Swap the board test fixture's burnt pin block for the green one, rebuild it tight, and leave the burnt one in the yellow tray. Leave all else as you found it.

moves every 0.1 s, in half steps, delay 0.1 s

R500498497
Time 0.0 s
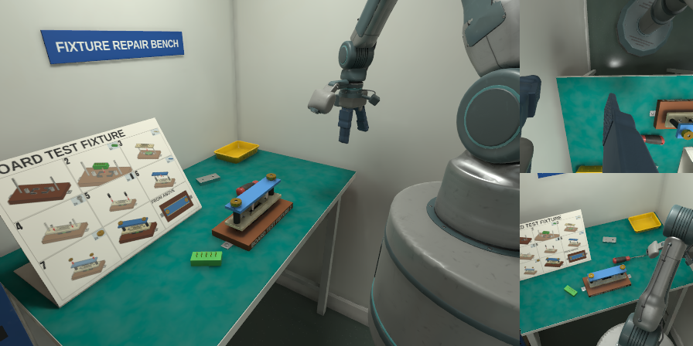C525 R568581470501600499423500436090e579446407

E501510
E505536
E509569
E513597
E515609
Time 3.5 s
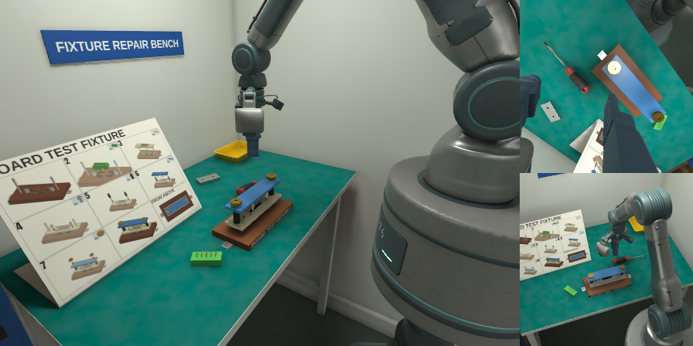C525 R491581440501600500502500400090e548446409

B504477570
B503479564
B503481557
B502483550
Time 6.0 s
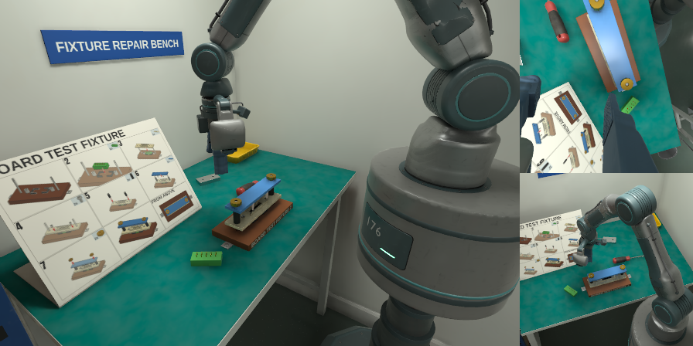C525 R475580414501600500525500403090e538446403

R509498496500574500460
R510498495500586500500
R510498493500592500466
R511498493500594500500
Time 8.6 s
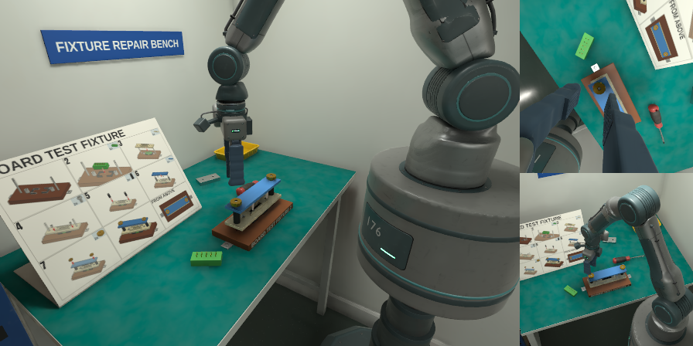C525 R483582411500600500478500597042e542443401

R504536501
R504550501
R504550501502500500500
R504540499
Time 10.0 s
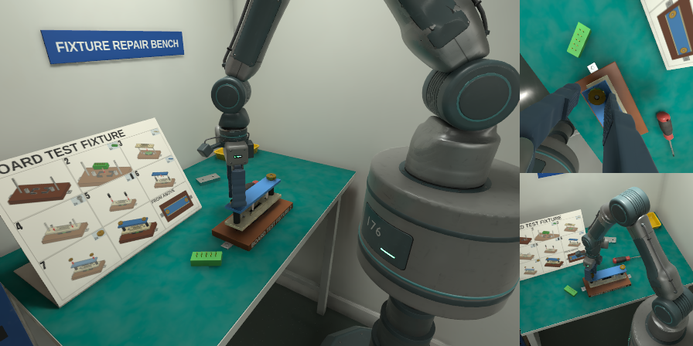C525 R484596411500600500477500597042e532450402

R502506498
R502506500
R502506500
R502506498
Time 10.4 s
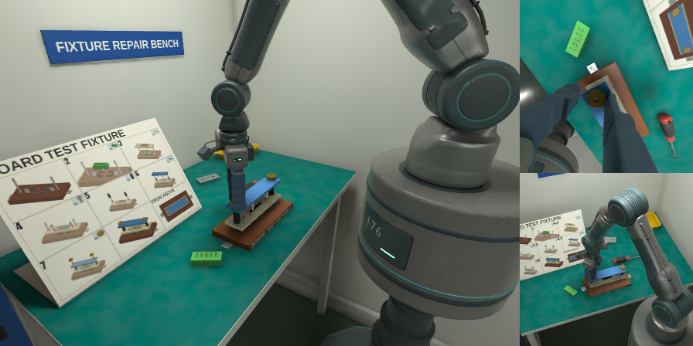C525 R484598411500600500477500597042e531452403

R502506498
R502506498
R502498498
hold
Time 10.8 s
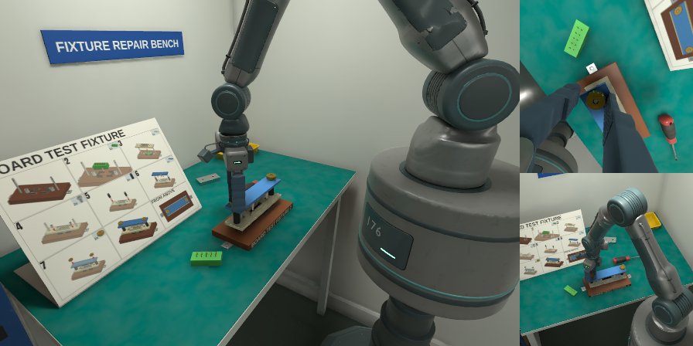C525 R484599411500600500477500597042e531452403

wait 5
R505498497
R505496495498502500480
hold
hold
hold
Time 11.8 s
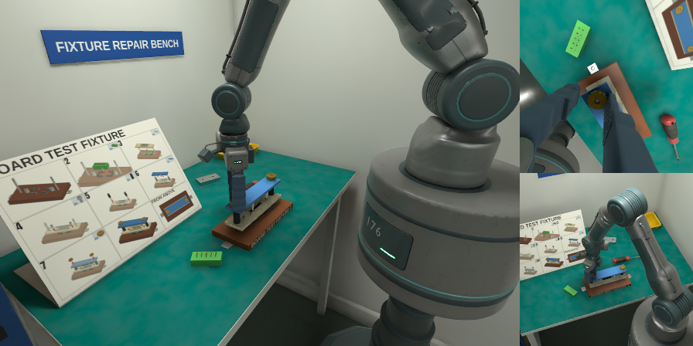C525 R484599410500600499478501598042e531452403

hold
hold
hold
hold
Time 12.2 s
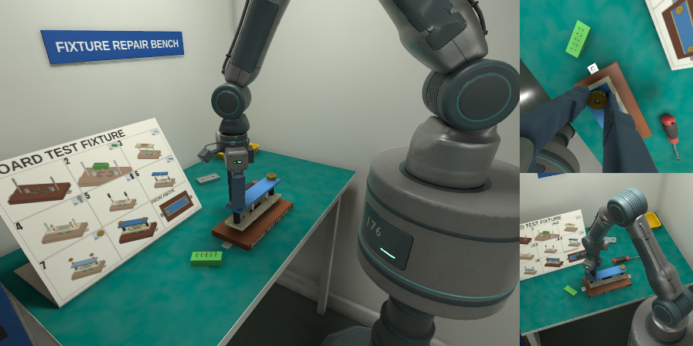C525 R484599410500600500478500598028e531452403

R500498498500496500500
R497498497500476500500
R491498494500450500500
R488498490500418500500
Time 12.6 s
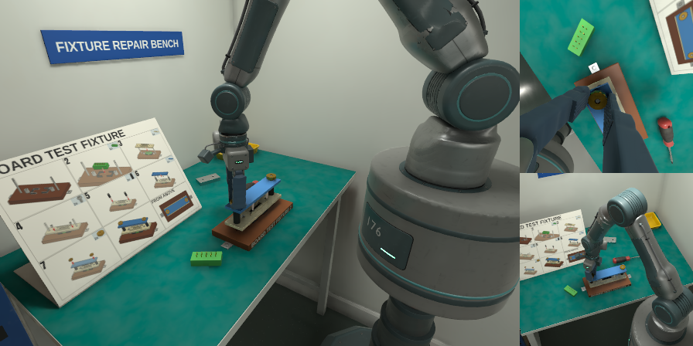C525 R484599410501600500462500592028e530452402

R488498487499394502500
R490498482499384502500
R494498480499382501500
R499498477498382501500
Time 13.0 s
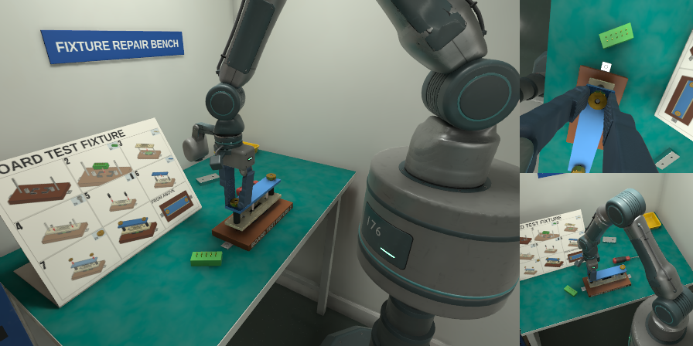C525 R481599408501600501407501537028e529453401

R504498477499380503500
R508498476498380500500
R513498479498382500500
R518498480499382498500
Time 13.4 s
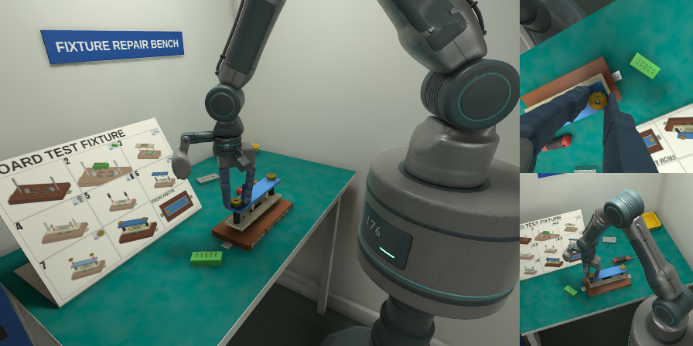C525 R481599405500600501411500454028e530452399

R522498484499382497500
R526498488500382497500
R527498492500382497500
R528498498501382497500
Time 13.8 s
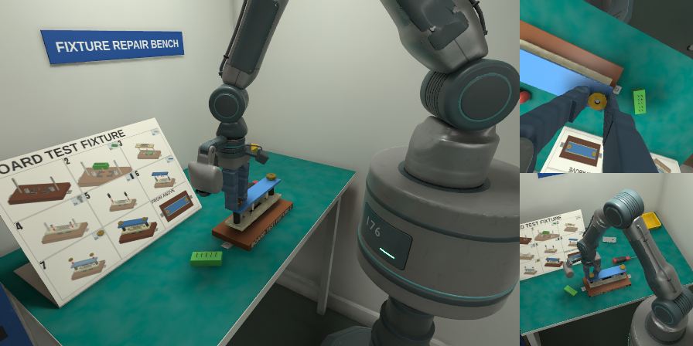C525 R483599403499600500477500403028e531451398

R527498502501382498500
R526498505502382496500
R524498511503382496500
R522498514503382497500
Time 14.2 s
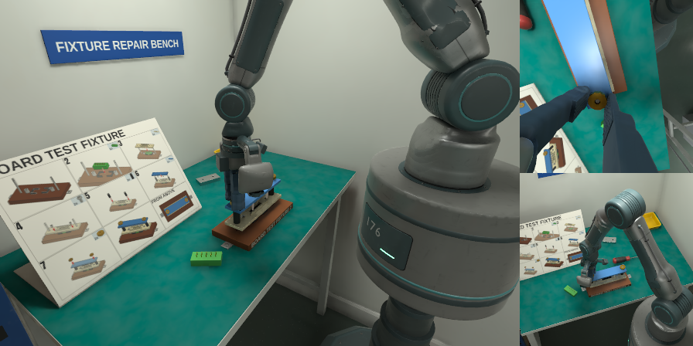C525 R486599403499600499559500419028e532450399

R519498518504382498500
R513498521504382499500
R509498520503382501500
R505498522503382501500
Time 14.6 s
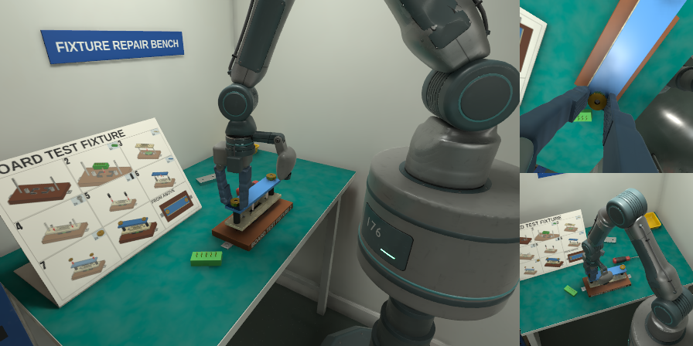C525 R488599406500600499600500492028e533450401

R500498520504382500500
R498498518504382501500
R495498515504386501500
R495498511502406501500
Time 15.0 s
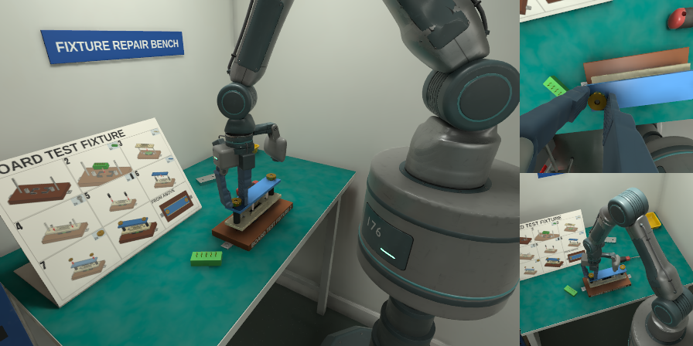C525 R487599409501600499572500569028e532451402

R499498507501430501510
R501498504501462502500
R504498502501486502500
hold
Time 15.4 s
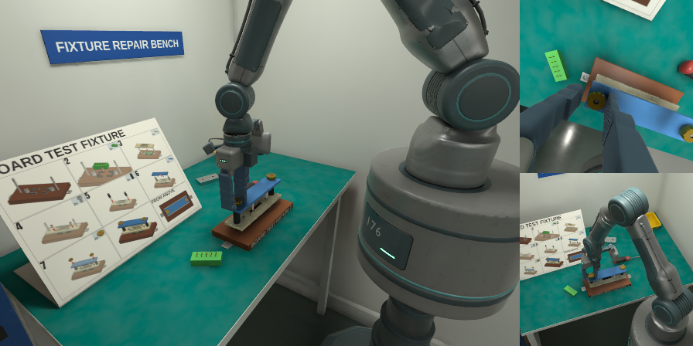C525 R487599410500600499546500589038e532451403

R504496498501504502500
R509496495500524500500
R515498494500550500500
R514498489500582500500
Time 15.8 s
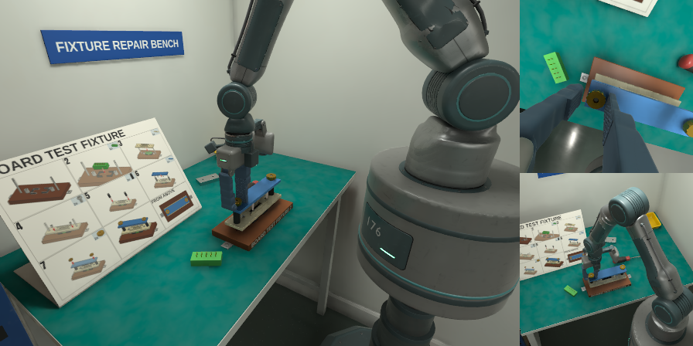C525 R488599409500600500561500580038e532450402

R512498486500604500500
R508498483500616500500
R504498481500618500500
R498498480498618499500
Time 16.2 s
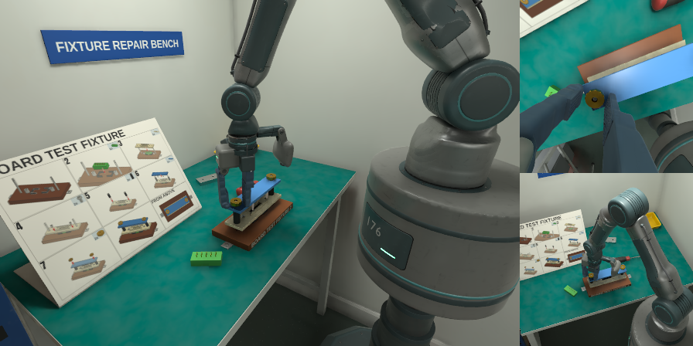C525 R489599406500600501599500512038e533450400

R496498481498618500500
R492498485498620500500
R491498486498620501500
R488498491498618501500
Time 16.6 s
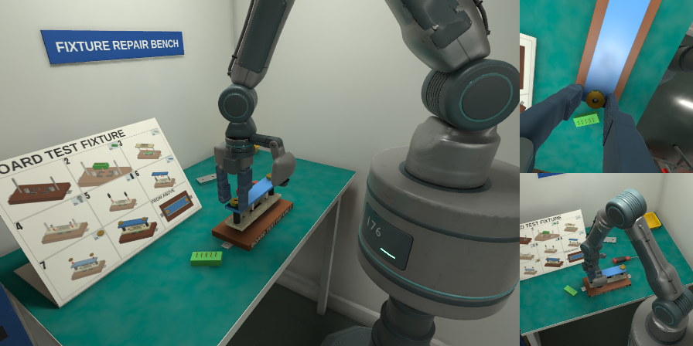C525 R487599403500600500574500432038e532450398

R488498492499618499500
R485496497498618499500
R483496499500618500500
R485498503500618500500
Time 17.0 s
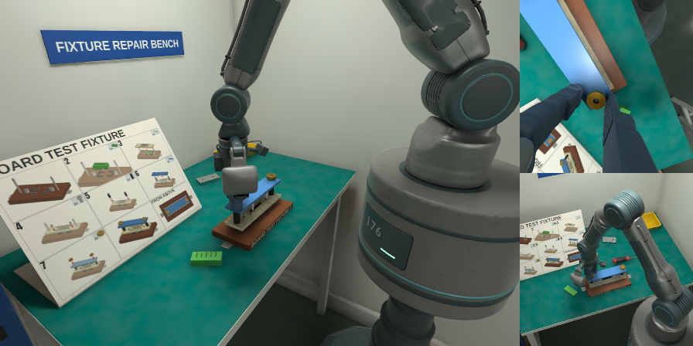C525 R484599403501600500497500400038e530452398

R488498506500618502500
R490498511500618502500
R493498513498618501500
R494498515498618501500
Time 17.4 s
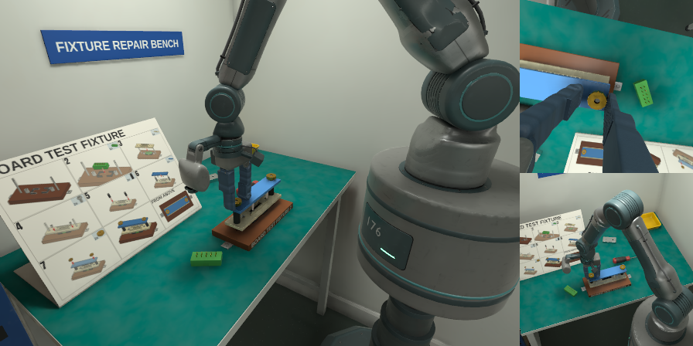C525 R481599405501600500423500437038e529453399

R497496516500618500500
R503496517500618500500
R506498516500618500500
R510498514500618500500
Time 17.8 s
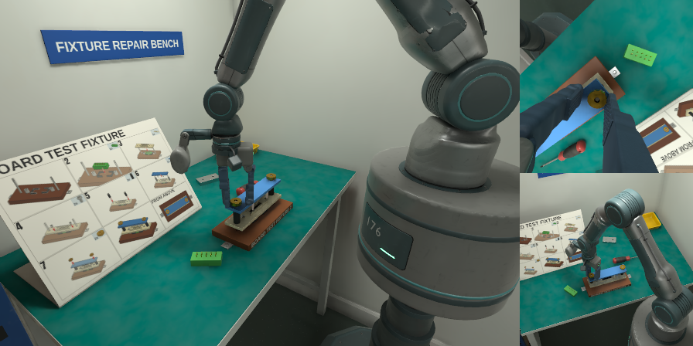C525 R481599408500600500402501518038e529453402

R512498512500618500500
R515498509500618500500
R515498507500614500500
R511496502500594500500
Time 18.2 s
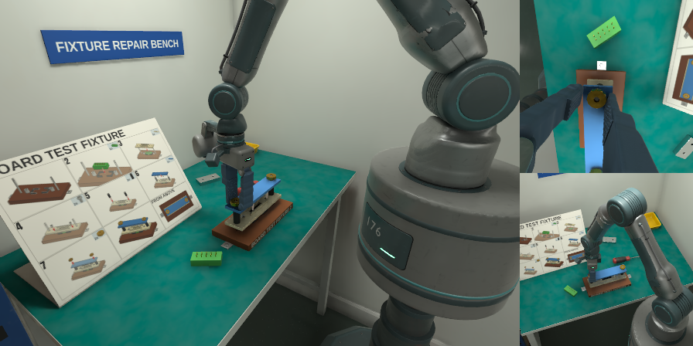C525 R483599411500600499448501586038e530452403

R509498496500568500500
R507498494501538498500
hold
hold
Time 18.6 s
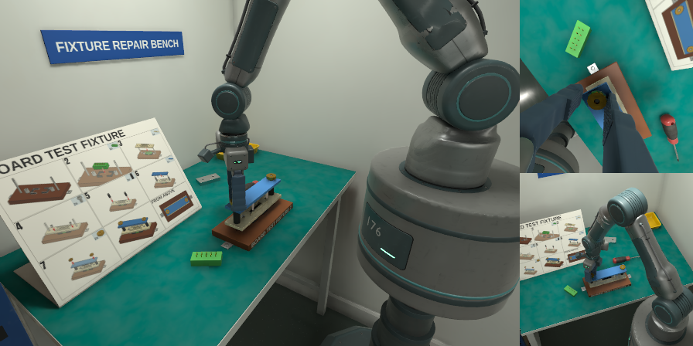C525 R484599410501600500479501598038e531452403

hold
R502498498500498502487
R500498498500494502500
R497496497500474500500
R493496494502450500500
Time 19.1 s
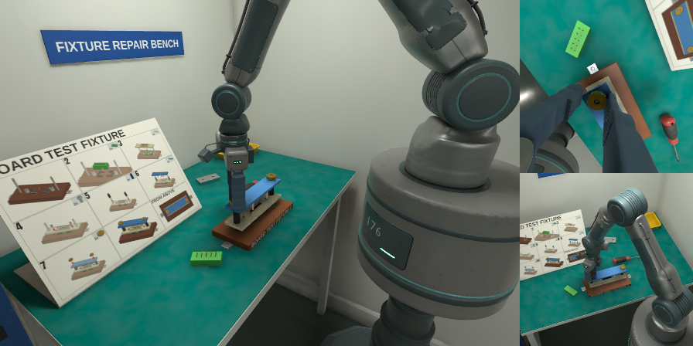C525 R484599410500600499475501597029e530452403

R490496491502418501500
R488496486499394502500
R492498483499384502500
R495498479499382501500
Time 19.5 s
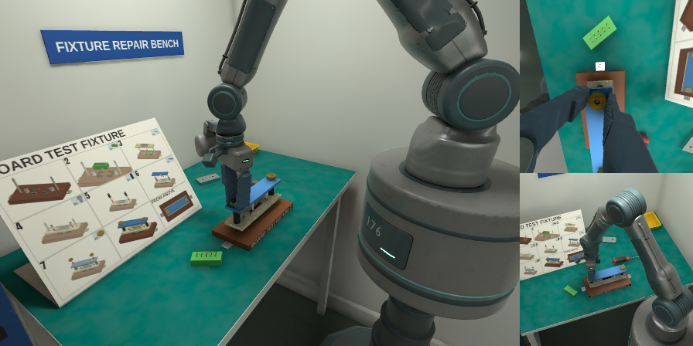C525 R482599409501600500423501564029e530453401

R500498478500380500500
R506498478500380500500
R511498480500382500500
R515498483500382500500
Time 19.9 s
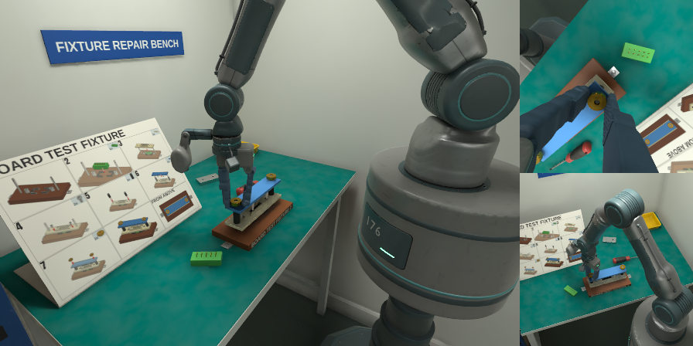C525 R481599406500600501401500483029e530452399

R518498486500382500500
R519498490499380497500
R522498492500380497500
R522498496500382497500
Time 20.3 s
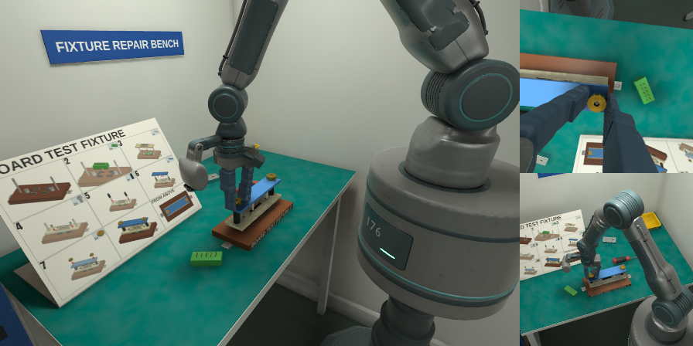C525 R483599403499600500448500414028e531451398

R522498500502382499500
R521498503502382500500
R520496508502380498500
R518496510502380498500
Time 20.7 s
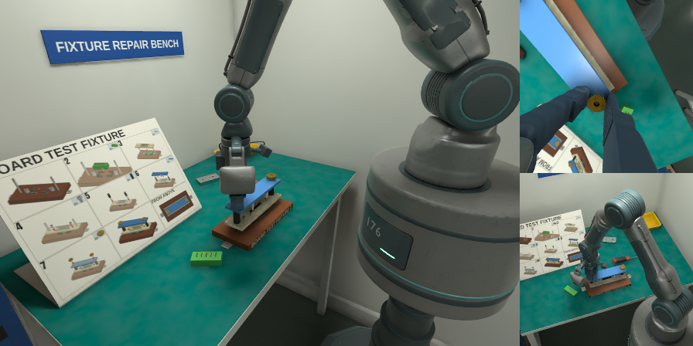C525 R486599403499600500531500405028e532450399

R516496514503382499500
R514496515503382500500
R510496518504382499500
R507496517504382500500
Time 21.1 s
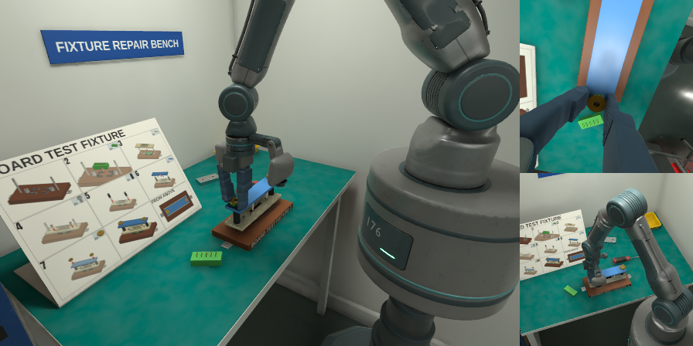C525 R488599405499600499592500461028e533450401

R503496516502382499500
R499496516502382500500
R498496514502380500500
R496498511503384503500
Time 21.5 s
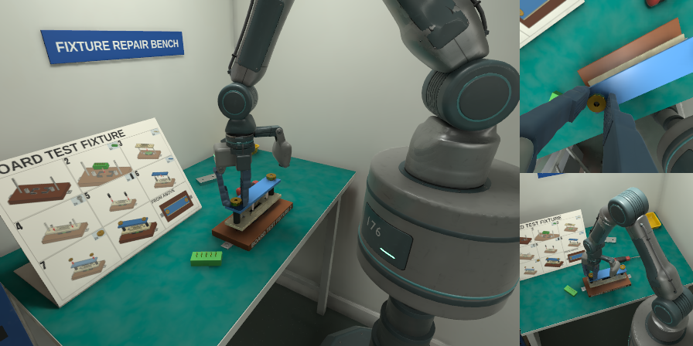C525 R487599408500600499590500544028e532451402

R499498506503404502500
R501498504501430501510
R506498501500462500500
R507498500500486500500
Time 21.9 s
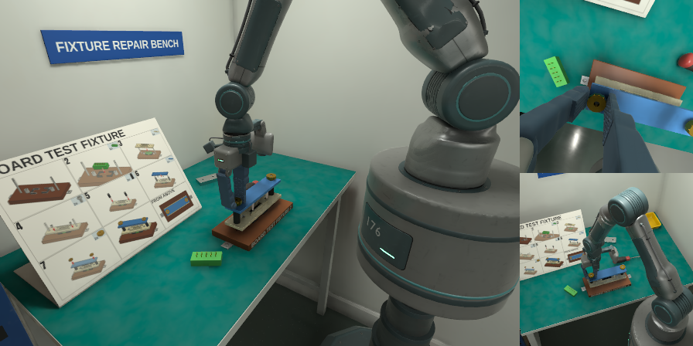C525 R486599410500600499547501588030e532451403

hold
R502496499501504502500
R509498495500524500500
R515496494500550500500
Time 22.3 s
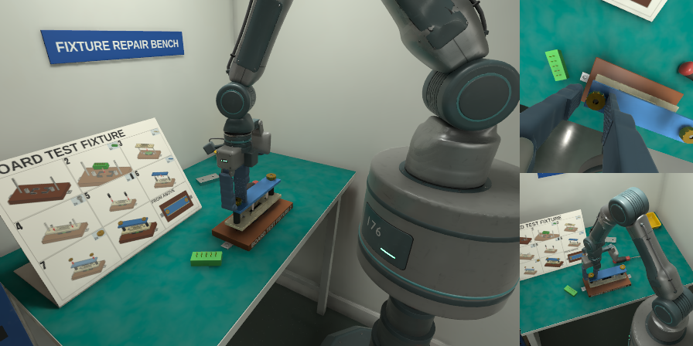C525 R487599410500600499548501588038e532451403

R514498489500580500500
R512498486500604500500
R508498483499616499500
R504496482498618499500
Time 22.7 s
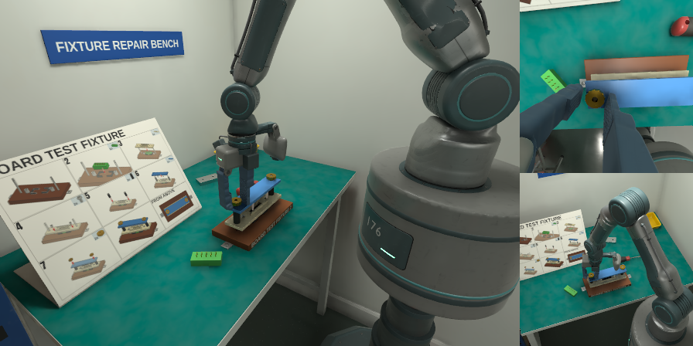C525 R489599408500600500590500544038e533450401

R500498481500618500500
R496498481500620500500
R493498485498620500500
R489498487498618501500
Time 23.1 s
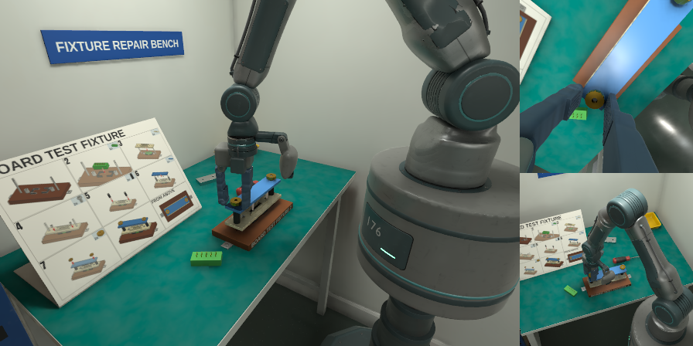C525 R488599404500600501592501460038e532450399

R488498491497618499500
R488498492499618499500
R485498497500618500500
R483498499499618502500
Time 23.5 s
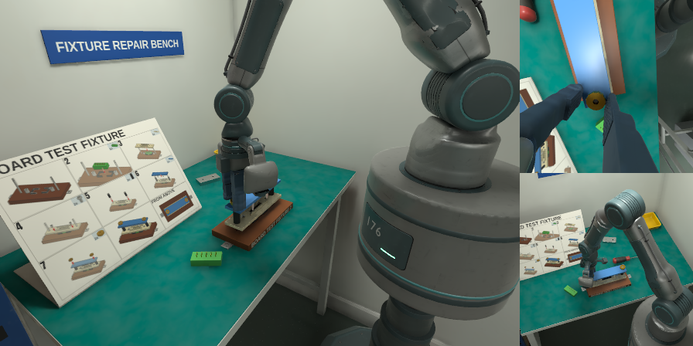C525 R485599403501600500530500405038e531451398

R485498503498618502500
R488496506498618500500
R490496511500618500500
R493498512500618500500
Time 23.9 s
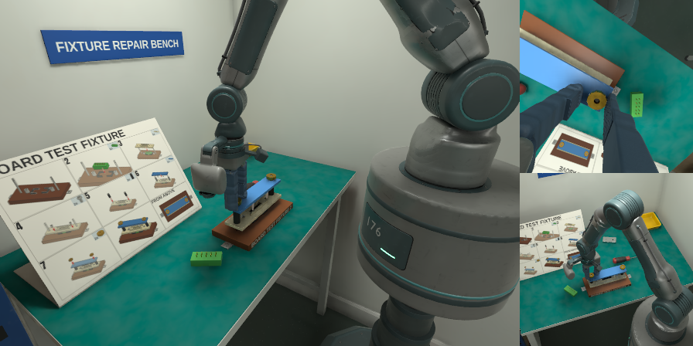C525 R482599404501600500447500415038e530452399

R494498515500618500500
R499498517500618500500
R503498517500618500500
R506498516500618500500
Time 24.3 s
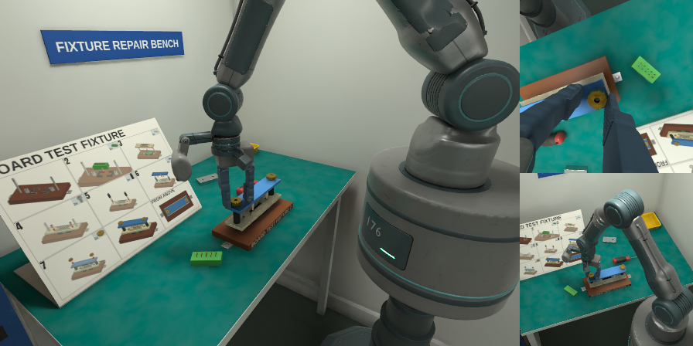C525 R481599407501600500401501485038e529453401

R509496514500618500500
R512496512500618500500
R515498509500618500500
R515498507500614500500
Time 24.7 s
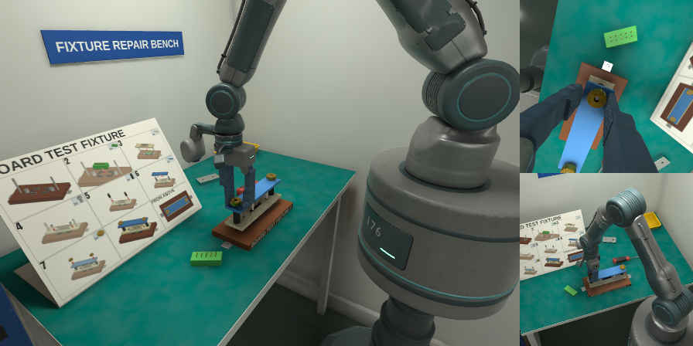C525 R482599410500600499424501565038e530452403

R513498501501594499500
R509498496501570498500
R505498493500538500500
R503498497
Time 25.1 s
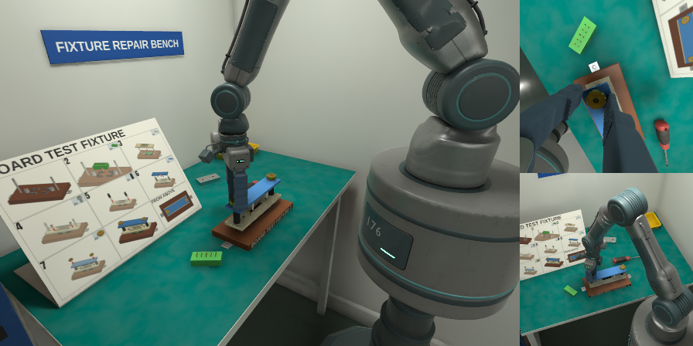C525 R484599410500600499476501597038e531452403

hold
hold
R502496498502500500487
hold
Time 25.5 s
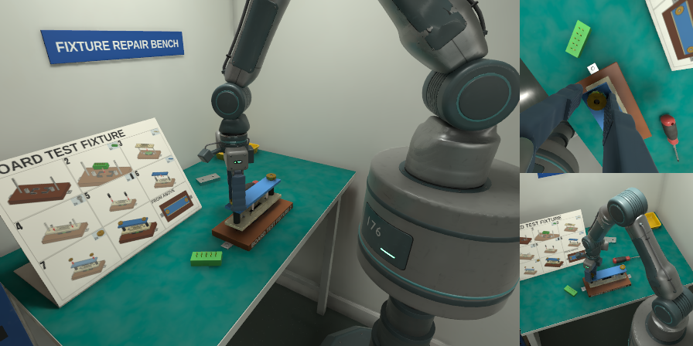C525 R484599410500600499478501597038e531452403

hold
hold
R500498498500486500500
R495498497500464500500
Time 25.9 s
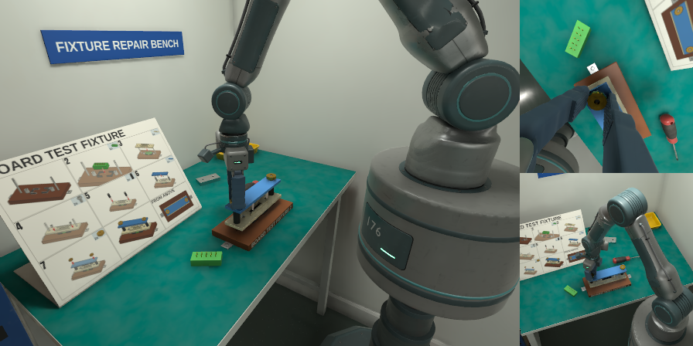C525 R484599410500600500477500597029e531452402

R491498494500434500500
R489498488500406500500
R490498484499388502500
R493498482499382502500
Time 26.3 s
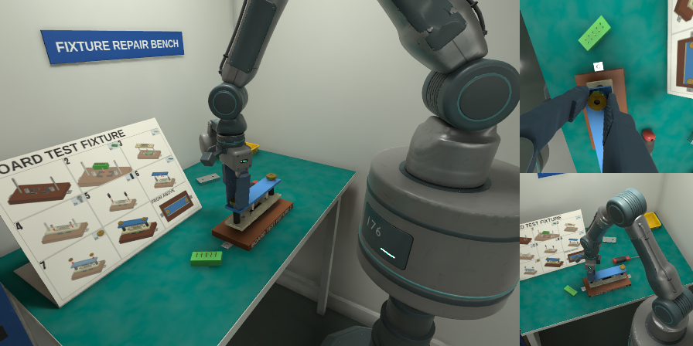C525 R482599409501600500430500572029e530453402

R500498482500382500500
R504498482500382500500
R509498481500380500500
R513498483498380500500
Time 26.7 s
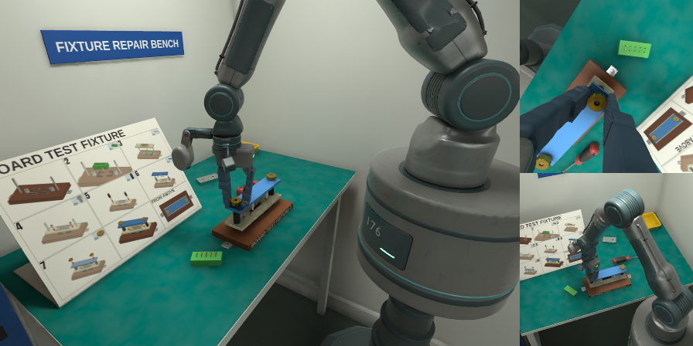C525 R481599406500600501400500495028e530453399

R517498484498382500500
R520498487500382500500
R523498491500382500500
R524498493500382497500
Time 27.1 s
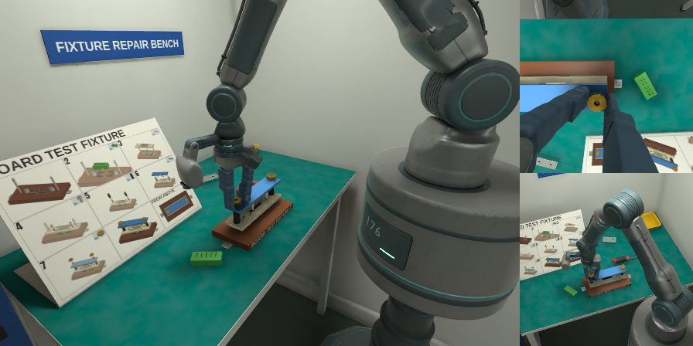C525 R482599404499600501439500421028e531451398

R525498499501382497500
R526498501501382497500
R525498507502382498500
R523498510502382496500
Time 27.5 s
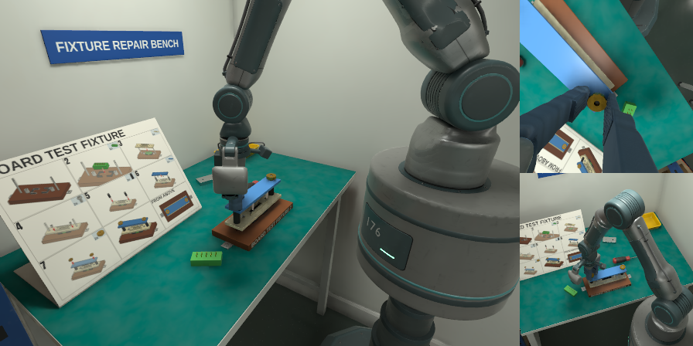C525 R485599403499600500521501402028e532450399

R521498513501382498500
R516498516501382498500
R514498518503382500500
R507498517503382500500
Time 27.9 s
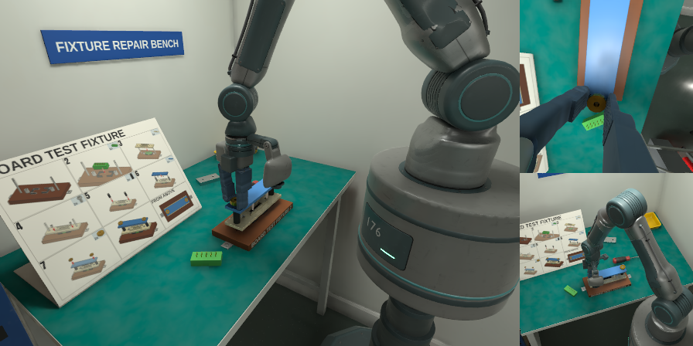C525 R488599405500600499588500452029e533450400

R505498517504382500500
R501498516504382499500
R498498514504382500500
R497498512502380500500
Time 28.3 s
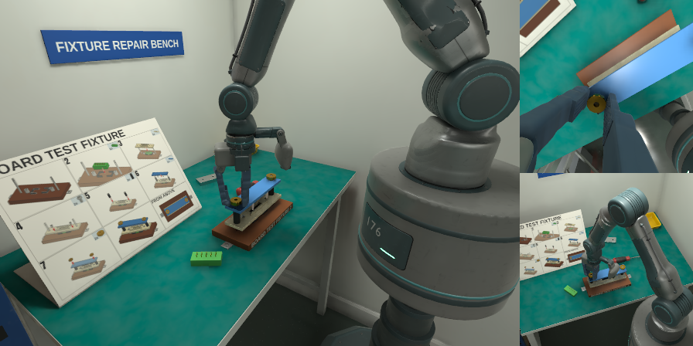C525 R488599408500600499594500534028e532451402

R498498508502394501500
R501498506502416501500
R504498502501446502509
hold
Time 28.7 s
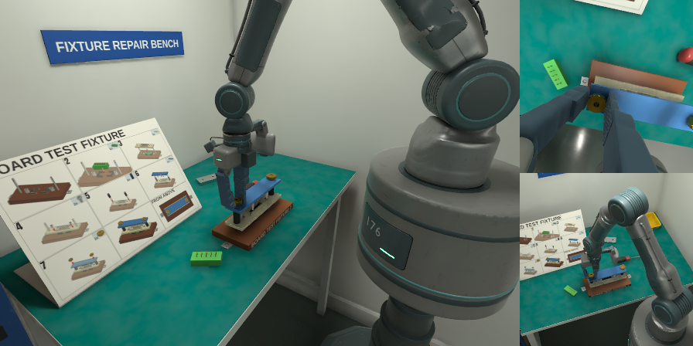C525 R486599410500600499550501587028e532451403

R509498500502494499500
hold
R504498498500512500500
R512498496500536500500
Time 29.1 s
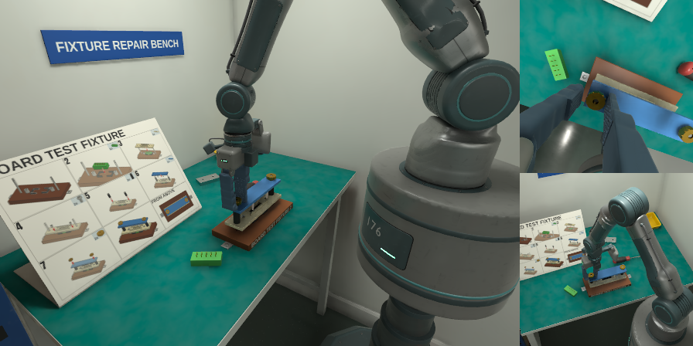C525 R487599410500600500546500589037e532451403

R517496493500566500500
R516496487500594500500
R511498482500612500500
R505500481500618500500
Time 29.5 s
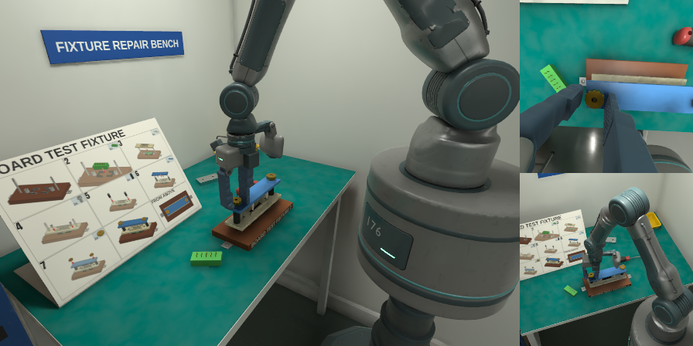C525 R489599408500600500585500553037e533450401

R500498482500620500500
R498498483498620500500
R496498484498618500500
R493498485498618500500
